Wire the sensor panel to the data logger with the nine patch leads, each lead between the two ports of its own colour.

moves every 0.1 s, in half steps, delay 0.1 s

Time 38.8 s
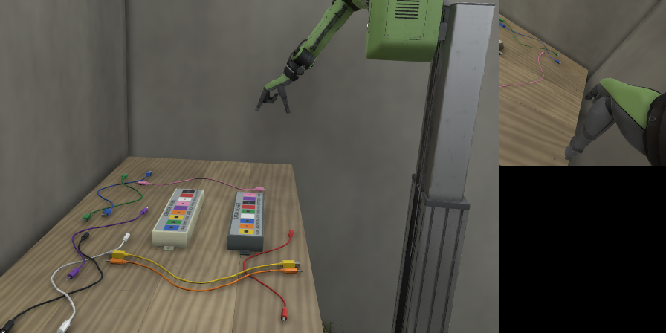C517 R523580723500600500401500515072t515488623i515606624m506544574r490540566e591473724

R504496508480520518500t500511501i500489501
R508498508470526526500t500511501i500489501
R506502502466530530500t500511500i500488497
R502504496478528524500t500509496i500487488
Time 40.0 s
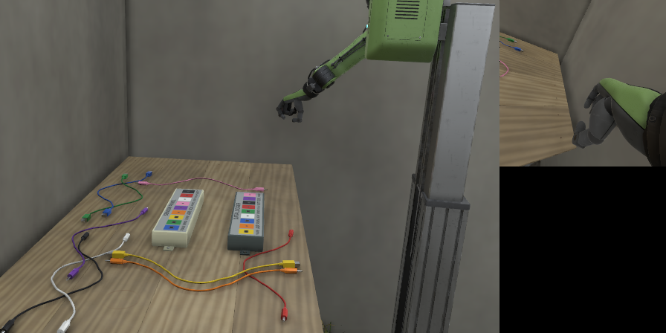C517 R541593725490599506422488561019t517523606i517570607m506543574r490540566e621500720

R542526502506556496500t500502500i500498501r500499500
R536524502506558492500t500505499i500496499r500500499
R536526502504558486500t501516495i502486494m500500497r500500497
R536526504502558482500t500501500i500499500m499500500r500500501
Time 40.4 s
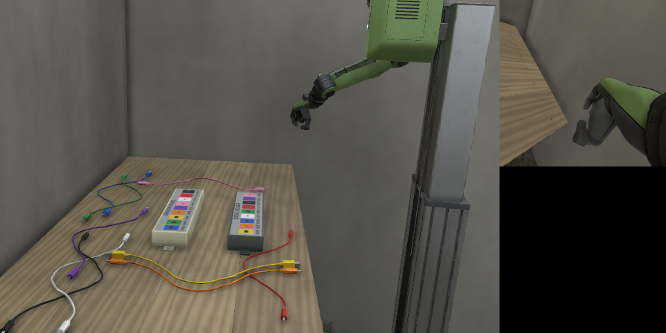C517 R551599726499599512453489588012t517527605i518565606m507543574r490540565e631521708

R538524504500556478500t500496502i499506503r500500502
R536522504498554472500m500500502
R534520504496554468500
R532520504494552466500
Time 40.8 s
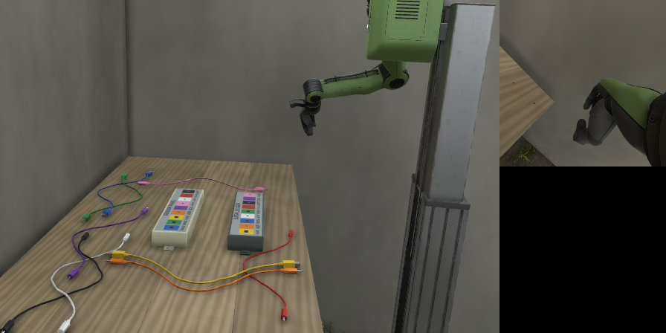C517 R560605726521597508492494599013t517527606i517567608m506543574r490540566e626539696

R530520504492550466500
R532520502490546462500
R538524502486542460500
R548532504480532458500
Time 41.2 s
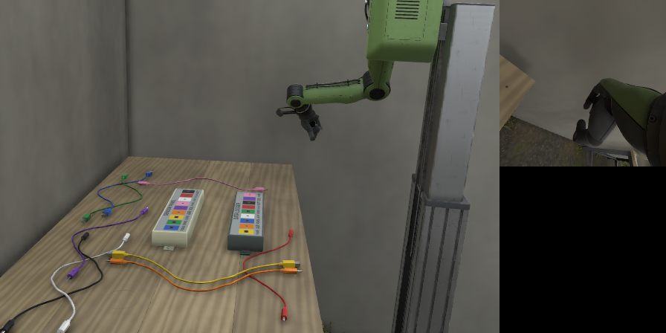C517 R568609726546588488527499596014t517526606i517568608m506543574r490540566e611549690

R556536508474522458500
R546530508476520466500
R528520508482524476500
R516510504488528482500
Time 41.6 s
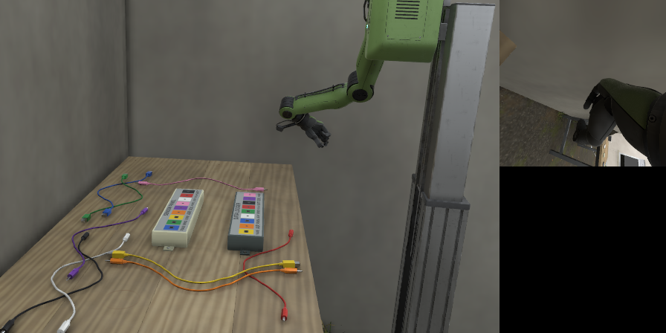C517 R578615726563568463546505589014t517526606i517568608m506543574r490540566e597551688

R514506498494528486500
R522510496502520490500
R530516498508512494500
R522510500508506498500
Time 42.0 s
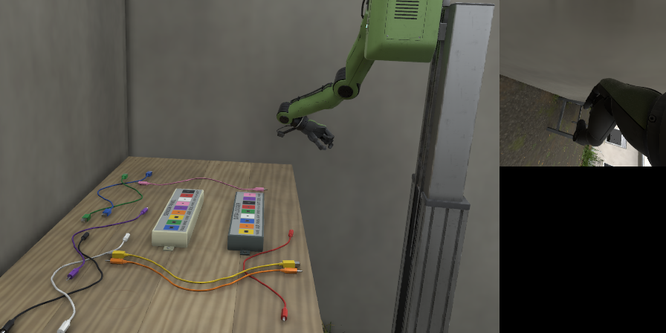C517 R582618725562561450561502579014t517526606i517568608m506543574r490540566e586549689

R508502500
hold
R500500500
hold
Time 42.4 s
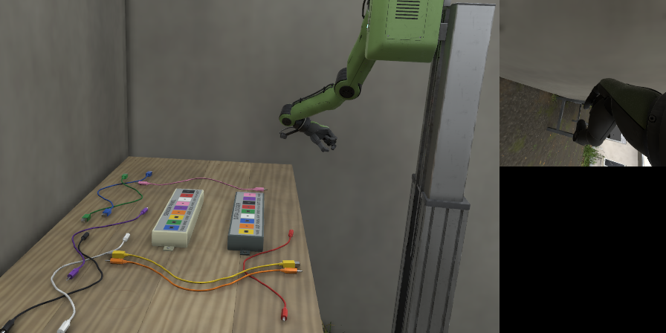C517 R584619725562562451562500578014t517526606i517568608m506543574r490540566e586549689

B494500505
B484500513
B471499522
B461499530
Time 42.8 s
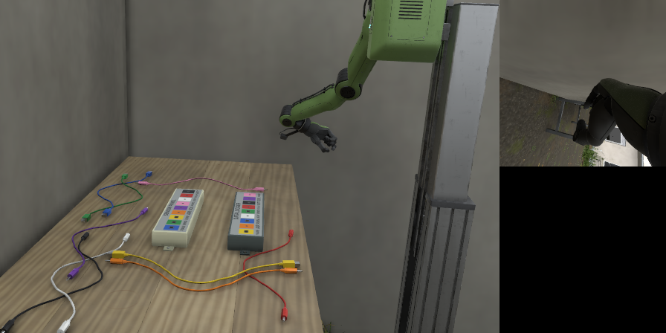C517 R584619724563561452561500580014t517526606i517568608m506543574r490540566e588549688

R506496496 B452498536
B445498542
B439498546
R500500500 B436497548
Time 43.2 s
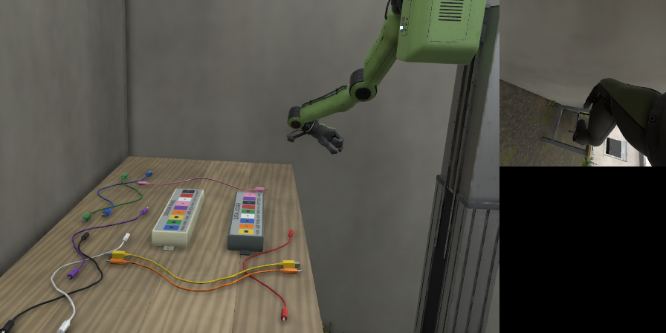C517 R592618718568561460551500586014t517526606i517568608m506543574r490540566e598549683

B434497551
B435497548
B439497545
B445498542
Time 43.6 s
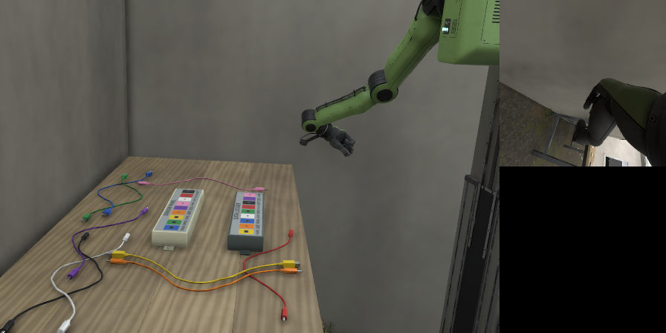C517 R602618711573562471537500593014t517526606i517568608m506543574r490540566e613549678

B452498536
B460499530
R498502500 B471499522
B483499513
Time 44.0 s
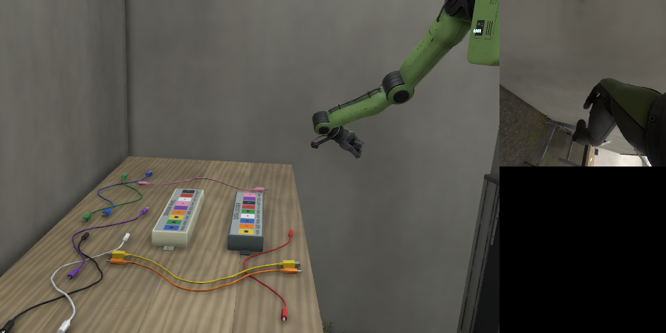C517 R610618708576562478527500596014t517526606i517568608m506543574r490540566e625549675

hold
B506500503
R496500500 B517500508
B528500515
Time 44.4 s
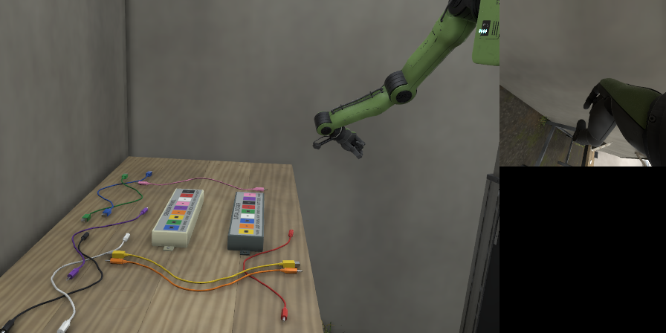C517 R609619707576562480526500597014t517526606i517568608m506543574r490540566e627549675

B539500520
B548501525
R494500496 B554501529
B560502530
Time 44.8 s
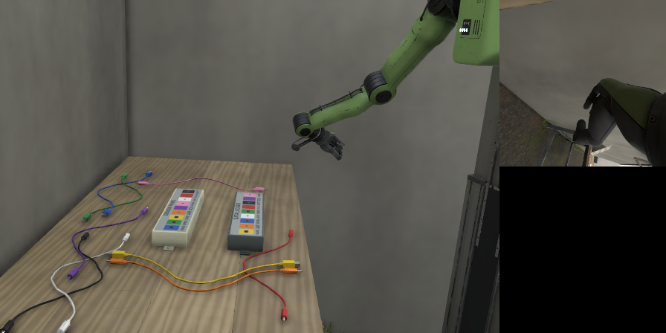C517 R585618697577562484520500598014t517526606i517568608m506543574r490540566e608549667

B564502531
B566502531
B566502531
B564502530
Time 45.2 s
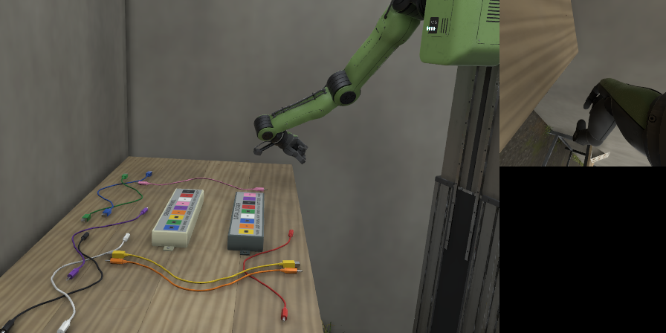C517 R549619678578562492511500599014t517526606i517568608m506543574r490540566e576549651

B560502528
B553501524
B546501521
B537501517
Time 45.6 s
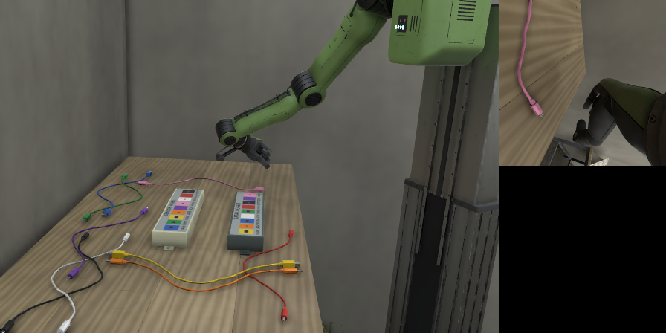C517 R519619659579561498502500600014t517526606i517568608m506543574r490540566e547549634

R504500504 B527501513
B515501506
B506500502
hold
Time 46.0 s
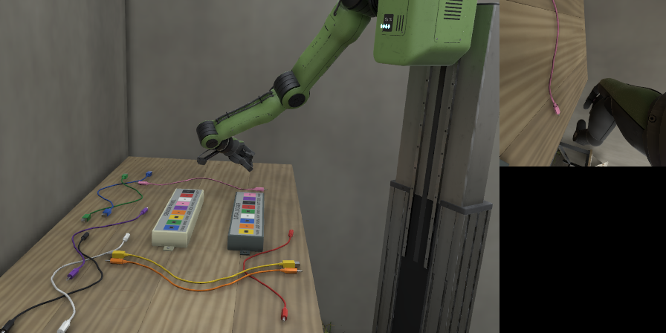C517 R507619650579561501499500600014t517526606i517568608m506543574r490540566e533549624

hold
hold
hold
hold
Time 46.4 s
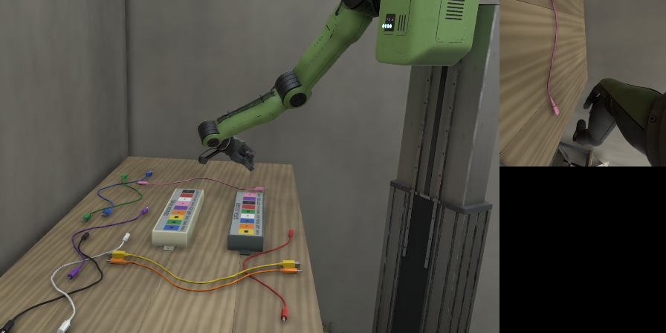C517 R508619651579562501499500600014t517526606i517568608m506543574r490540566e533549624

hold
hold
R508506504502506500500
R514512508506512500500
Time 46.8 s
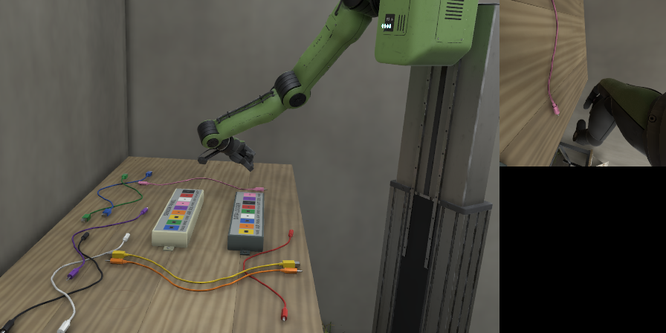C517 R508619651579562501499500600014t517526606i517568608m506543574r490540566e533549624

R518520512508516500500
R522528516508514504500
R522542518506508508500
R520552516502500512500
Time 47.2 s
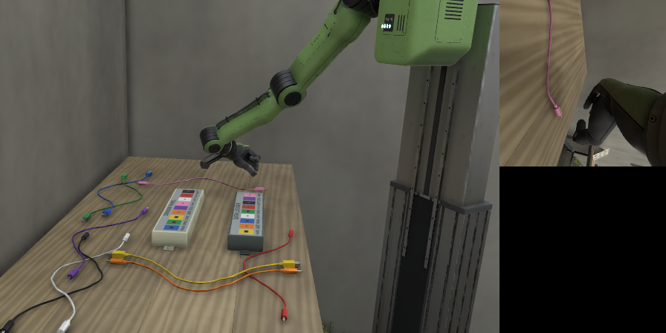C517 R512624654578563496510494599014t517526606i517568608m506543574r490540566e530548621

R512550508498494514500
R506544504496490514500
R502534502496490510500
R500526500496492508500
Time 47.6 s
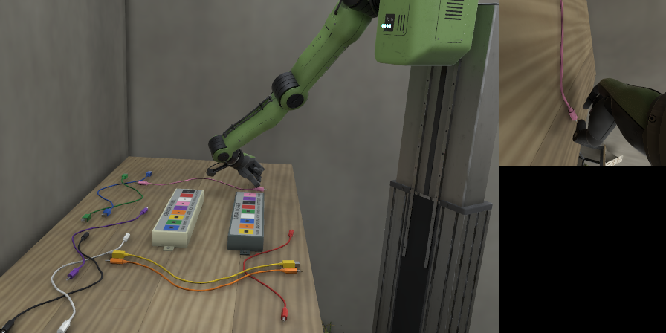C517 R514635656571570498506497600014t517526606i517568608m506543574r490540566e531549620

R498522500496496508500
R500518500498500506500
R500514498498500506500
R500512498
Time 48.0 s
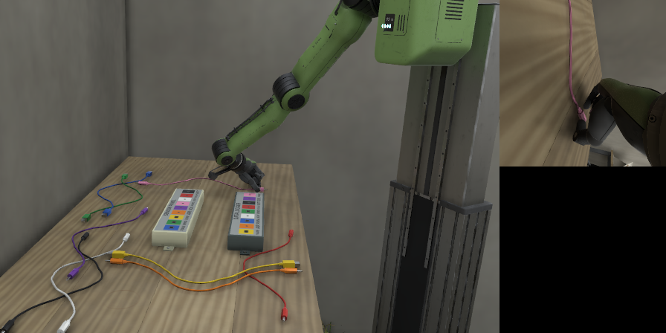C517 R514639656568573498504499600014t517526606i517568608m506543574r490540566e531550619

R500506500500500504500
R500504500
hold
hold
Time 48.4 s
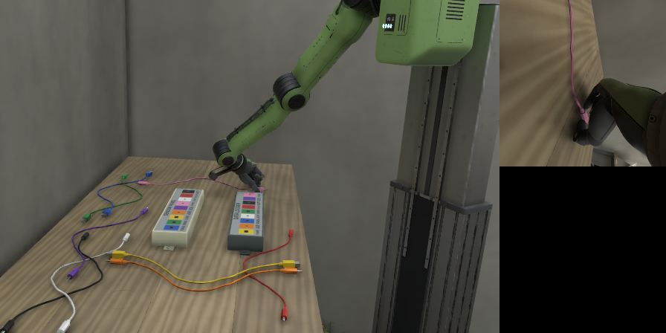C517 R514640656566575498504499600014t516526606i517567608m506543574r490540566e531550619

Rt501505500i501495500
hold
hold
Ri501495500
hold
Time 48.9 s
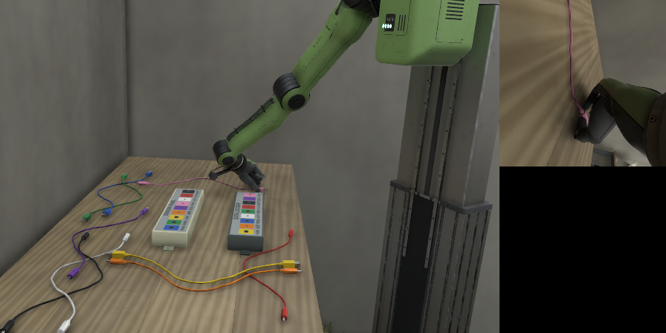C517 R514640656566575498504499600008t517531606i518565608m506543574r490540566e531550619

Rt501501500i501495500
Rt501502500i501495500
Rt501503500
Ri500495500
Rt500503500
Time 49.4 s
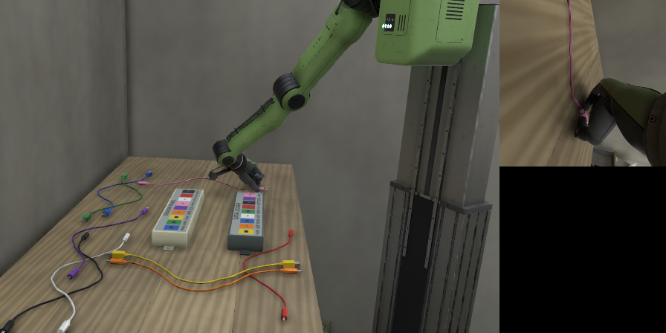C517 R514640656566575498504499600004t517533606i518561607m506543574r490540566e531550619

R502504496498500498500i500495500
Rt500500499i500498499
Rt501502498i501496498m500500498r500500497
Rt501505497i501493497m500500497
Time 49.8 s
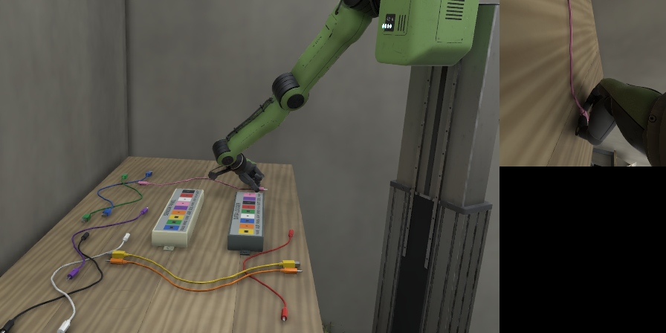C517 R514640656566575498504499600002t517534606i518560608m506543574r490540566e531550619

Rm500500497r500500497
Rt501506498m500500497r500500497
Rm500500497r500500497
Ri501493497m500500497r500500497
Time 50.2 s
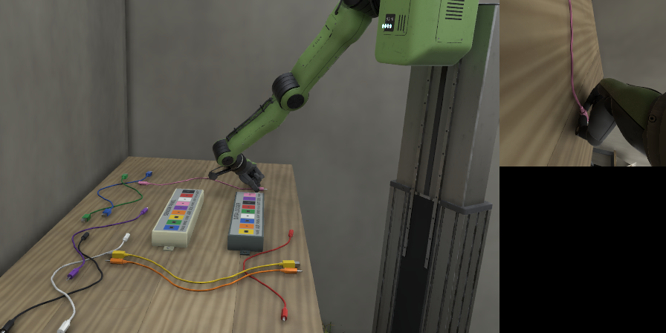C517 R514640656566575498504499600002t517535605i518559607m507543571r490540562e531550619

Rm500500497r500501497
R502498498500502498500t501511495i502488494m500500497
R502488498502504494500t502516491i503483490m500500497r500501498
R500474500504508490500t502515492i503484491m500500497r500501498
